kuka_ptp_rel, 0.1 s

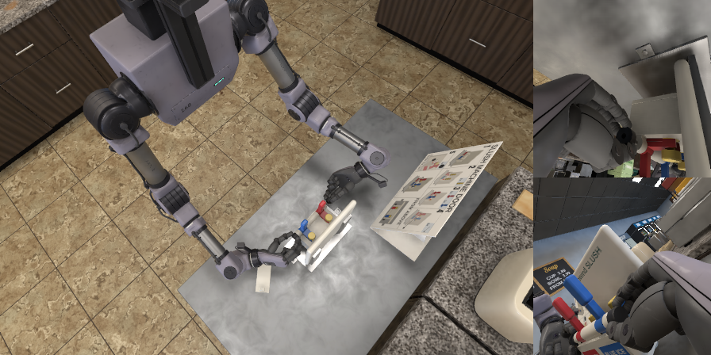R joints 9 6 60 118 -64 -41, 483 -58 963, 0 100 0, 96 0 28, 18, tips 15 27 124, 22 59 125, 5 60 125, -12 43 56, -28 40 51. L joints 26 8 63 63 -110 112, 481 140 960, 0 -100 -1, 50 -1 86, 17, tips 15 -30 124, 22 -61 126, 5 -62 125, -12 -43 56, -28 -40 50. Torso joints 619. Base. Camera 643 -246 2010, -34 25 -91, 71 70 -7

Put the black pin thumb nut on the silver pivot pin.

R: GRIP(2.6)
L: PTP_REL {A1 0.00, A2 -0.23, A3 0.09, A4 -0.16, A5 0.05, A6 0.13}
L: GRIP(2.1)
L: SET_thumb({thumb_x 0.2, thumb_y 1.0, thumb_z 0.9})
